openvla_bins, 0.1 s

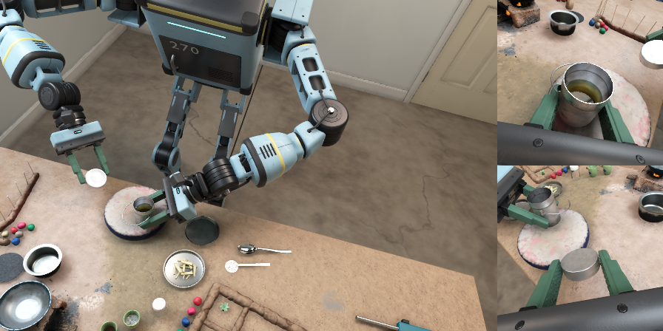R -379 22 907, 39 92 3, -76 34 -55, 49. L -251 118 890, -89 44 9, -31 -74 60, 47. Camera 814, 17 -67 -73

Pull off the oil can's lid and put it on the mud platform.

122 132 135 124 138 132 102 128 128 128 128 128 128 87
